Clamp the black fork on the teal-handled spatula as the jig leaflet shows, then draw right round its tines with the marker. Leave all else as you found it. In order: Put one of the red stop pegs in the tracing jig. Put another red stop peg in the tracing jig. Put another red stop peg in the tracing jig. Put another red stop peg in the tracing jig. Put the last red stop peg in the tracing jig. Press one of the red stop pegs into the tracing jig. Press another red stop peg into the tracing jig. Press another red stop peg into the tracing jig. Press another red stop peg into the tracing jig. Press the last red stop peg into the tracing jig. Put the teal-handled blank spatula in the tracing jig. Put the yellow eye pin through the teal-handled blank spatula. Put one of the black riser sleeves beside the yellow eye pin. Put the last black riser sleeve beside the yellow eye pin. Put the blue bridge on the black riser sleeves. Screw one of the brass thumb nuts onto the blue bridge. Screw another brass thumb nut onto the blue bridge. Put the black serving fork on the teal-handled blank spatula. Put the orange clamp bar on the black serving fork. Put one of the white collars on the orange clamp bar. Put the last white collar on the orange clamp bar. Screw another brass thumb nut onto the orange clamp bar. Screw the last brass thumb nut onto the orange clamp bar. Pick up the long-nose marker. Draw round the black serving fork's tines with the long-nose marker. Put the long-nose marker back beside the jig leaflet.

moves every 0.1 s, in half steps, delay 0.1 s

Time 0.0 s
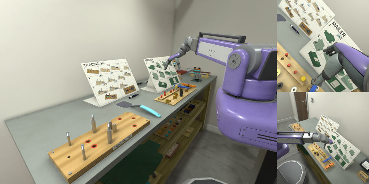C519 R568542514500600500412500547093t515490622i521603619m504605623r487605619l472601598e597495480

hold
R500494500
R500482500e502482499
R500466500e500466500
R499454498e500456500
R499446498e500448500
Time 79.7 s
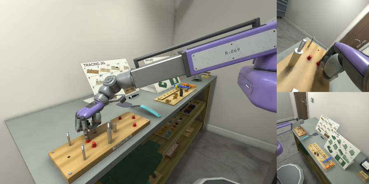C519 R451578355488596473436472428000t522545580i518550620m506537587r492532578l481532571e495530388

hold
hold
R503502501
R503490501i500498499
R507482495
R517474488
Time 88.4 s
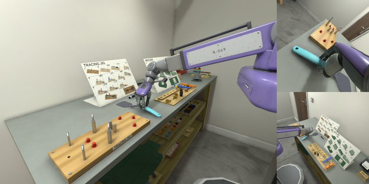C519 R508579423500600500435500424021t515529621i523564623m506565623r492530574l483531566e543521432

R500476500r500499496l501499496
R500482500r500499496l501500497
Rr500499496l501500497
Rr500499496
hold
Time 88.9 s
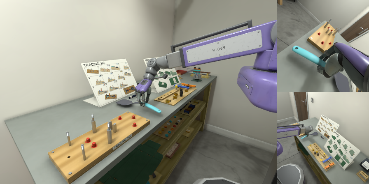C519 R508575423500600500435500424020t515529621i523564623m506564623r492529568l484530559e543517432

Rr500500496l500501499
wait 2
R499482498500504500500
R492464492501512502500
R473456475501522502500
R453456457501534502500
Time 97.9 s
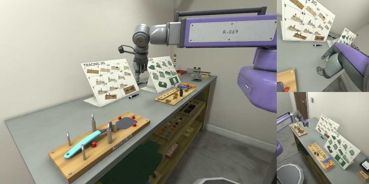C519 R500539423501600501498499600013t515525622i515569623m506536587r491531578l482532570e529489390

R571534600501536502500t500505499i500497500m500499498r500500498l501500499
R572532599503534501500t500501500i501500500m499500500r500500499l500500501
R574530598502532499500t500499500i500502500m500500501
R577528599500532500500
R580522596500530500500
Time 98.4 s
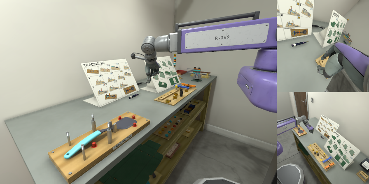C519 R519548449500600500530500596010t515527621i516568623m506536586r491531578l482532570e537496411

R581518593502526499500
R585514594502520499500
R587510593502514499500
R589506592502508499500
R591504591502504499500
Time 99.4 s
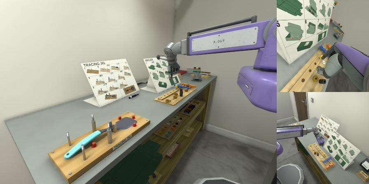C519 R565554497499600499550501586013t515526621i515570623m506536587r491531578l482532570e569500451

R564546555
R540552535
R518544516
R506528504
R502512499
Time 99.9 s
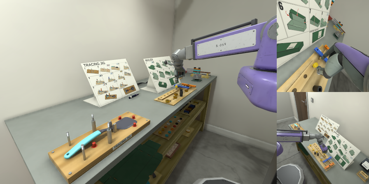C519 R579565509500600500550501586013t515526621i515570623m506536587r491531578l482532570e580509462

R500504500
hold
R500500500
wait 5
R499500498
hold
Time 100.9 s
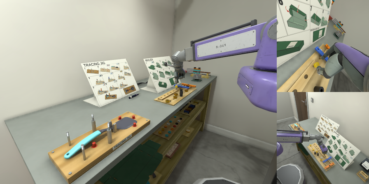C519 R579567510500600500550500586013t515526621i515570623m506536587r491531578l482532570e579511462

hold
hold
R501508497
R500518496
R500526496
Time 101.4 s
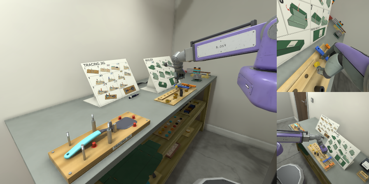C519 R579568509500600500550500586013t515526621i515570623m506536587r491531578l482532570e579512462

R499526498t500501500
R500524500t500504501i500497500
R500520500
R500512500t500504500i500496500
Rt500505500i501495500
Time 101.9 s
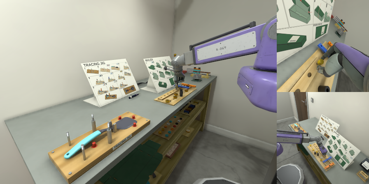C519 R579575509500600500550500586008t515529622i515567623m506536587r491531578l482532570e579517461

Rt500505499i501495499
Rt500504500i501495499
Rt500500499i499500500
Rt500505498i500496499m500499498r500499498l501500499
Ri500495499m500498496r500499496l502500497
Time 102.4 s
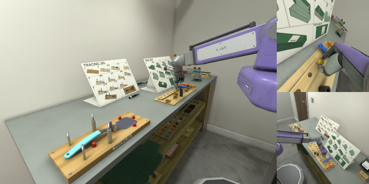C519 R579575509500600500550500586003t515532622i516564622m506536587r491531578l482532570e579518461

Rm500498496l502499496
R502496499m500498496r500499496l502499496
R502486499m500498496r500499496l501499496
R499472498m500498496r500499496
R491456495500492500500m500499496r500499496l501500498
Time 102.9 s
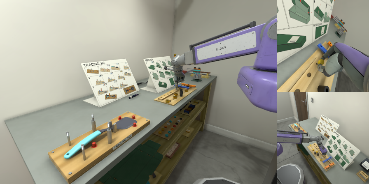C519 R579573509500600500550500586000t515533621i516563622m507533581r491530573l483530564e579517461

R478448490500484500500r500499496l501501498
R451454478500476500500
R423462464500470500500m500500498r500500497
R404474451500466500500
R393486442500464500500
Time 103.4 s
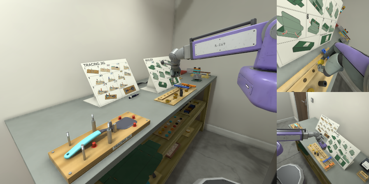C519 R566562503500600500533500595000t515533621i516563622m507533577r492529569l483531561e575507456

R390496435499466503500
R393498431499468503500
R398500427499468503500
R401502424498470501500
R404502418498472501500
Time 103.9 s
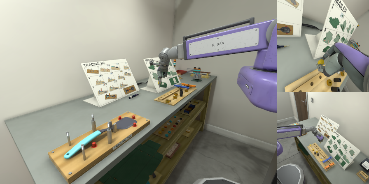C519 R537561485500600500503500600000t515533621i516563622m507533577r492529569l483531561e559506441

R410500415499474503500
R413500407499474503500
R418498405499476503500
R424496402498478501500
R427496399498478501500
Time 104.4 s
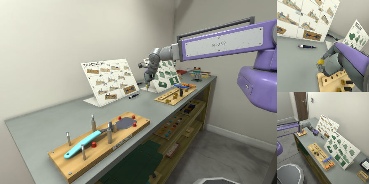C519 R514560461500600501480499598000t515533621i516563622m507533577r492529569l483531561e545506423

R430494396498478501500
R433494394498480501500
R434492391498482501500
R436492390499482503500
R438492390499482503500
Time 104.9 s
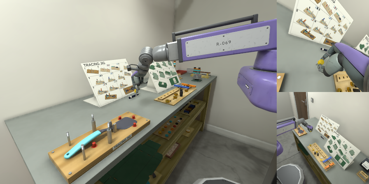C519 R495559433501600501462499593000t515533621i516563622m507533577r492529569l483531561e533505403

R441492391498484501500
R442492390496484502500
R442492390496484502500
R445490391498486501500
R442490390498486501500
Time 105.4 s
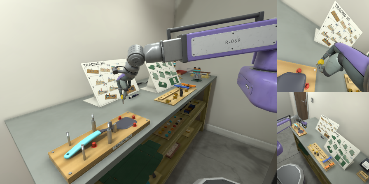C519 R479557403500600500449500586000t515533621i516563622m507533577r492529569l483531561e522503381

R442492390498486501500
R442492388498486501500
R444492389498486501500
R444494389498486501500
R443496392498486501500
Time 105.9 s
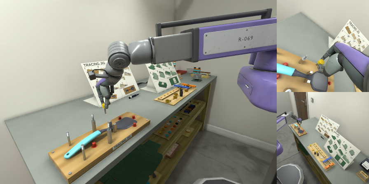C519 R463555374500600501438499579000t515533621i516563622m507533577r492529569l483531561e509502359

R442500390498484501500
R443504392498484501500
R446510393498486501500
R450526402498486501500
R458540420498486501500
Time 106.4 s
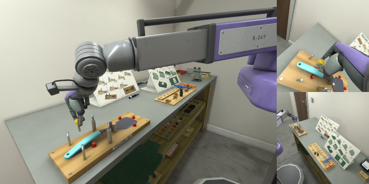C519 R447557344500600500428500570000t515533621i516563622m507533577r492529569l483531561e496503336

R477542453498490501500
R492536482498494501500
R499520498
R501508502
hold
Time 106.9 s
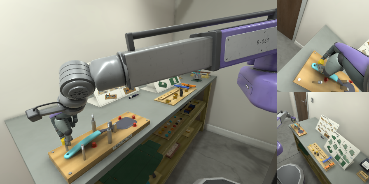C519 R442566335500600500424500565000t515533621i516563622m507533577r492529569l483531561e490511328

hold
hold
hold
hold
hold
hold
R503496503
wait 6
R500504500494500501500
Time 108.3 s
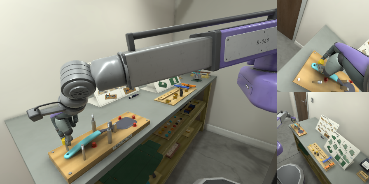C519 R443566335500600500424500565000t515533621i516563622m507533577r492529569l483531561e490511328

R500508500489500500500
R501510502
R501510502
R501510502
R503510503
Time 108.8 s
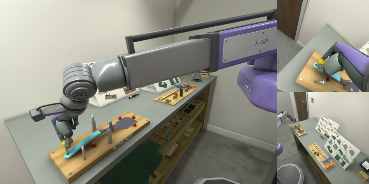C519 R442568335500600495424503565000t515533621i516563622m507533577r492529569l483531561e490513330

R503508503
R503506501
R503506501
R503506501
R503506501
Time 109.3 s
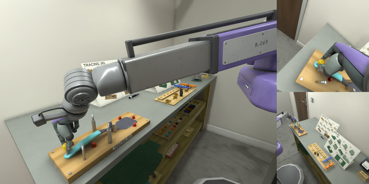C519 R443571335500600495424503565000t515533621i516563622m507533577r492529569l483531561e490515330

R503504501t501504499m500500499r500500498
R503502501
hold
hold
R501498502
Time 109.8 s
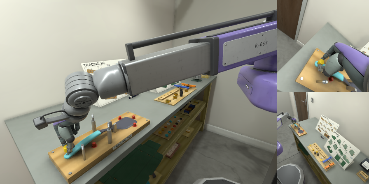C519 R443573335500600495424503565000t515533621i516563622m507533576r492529569l483531561e490516330

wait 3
R502504499
R502510499
R503510501
R501506502t500503499i500496499
R501504502t500501500i500499500r500500499
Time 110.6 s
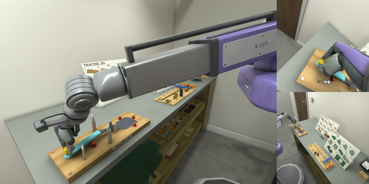C519 R443575335500600495424503565000t515533621i516563622m507533576r492529569l483531561e490518330

R503502501t500499500i500501500r500500501l501500500
R503500501r499500500l499500500
Rt500499500i500501500r500500499l499500500
Rr500500499l500500501
Rl501500500
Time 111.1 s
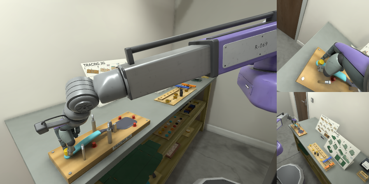C519 R443575335500600495424503565002t515531622i516564623m507533576r491529569l482531561e490519330

hold
Rt500497500i500502500m500501503r500501503l500500504
Rm500502505r500502505l500501506
Rt500497500m500502506
Rm500502507r499501503l500502504
Ri499501500m500502506r499500503l500501502
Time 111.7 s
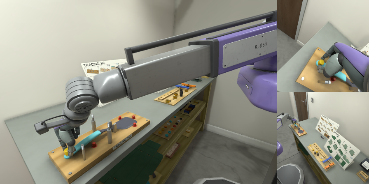C519 R443575335500600495424503565007t515528622i516566623m507534580r492531574l482532565e490519330

Rl500501502
Ri500501500r500500502l500500502
R503494501
R503482501
R503466503l500500502
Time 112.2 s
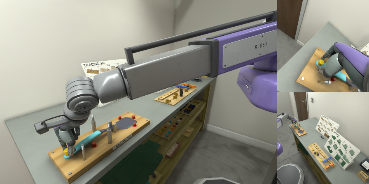C519 R443575335500600495424503565009t515528622i515567623m507536586r491531577l482532568e490519330

R507446510
R516432526
R534428553500504500500
R551432576500508500500l500500501
R565444592500514500500
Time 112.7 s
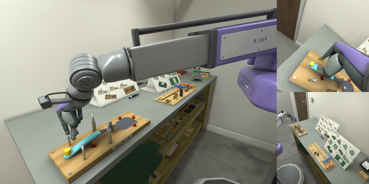C519 R446561341500600495425503566009t515528622i515567623m507536586r491531578l482532570e494507335

R570458598500522500500
R571470602502530499500
R573480601502536499500t500498500i500502500
R576486602502542499500t500497500i500503500
R577490599501546497500
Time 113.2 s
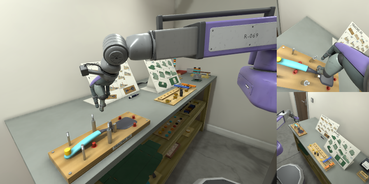C519 R465551367498600495441503581010t515528622i515568623m507536586r491531578l482532570e510498353

R579494599501550497500
R581498600504554498500
R582500597504556498500
R584502596503560497500
R586504595503562497500
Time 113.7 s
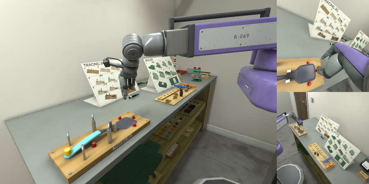C519 R486550393497600496483503599014t515525622i515570623m507536586r491531578l482532570e521497368

R587504593503562497500
R591506593501564497500
R590506589501564497500
R591504591503564497500
R590504589503562497500
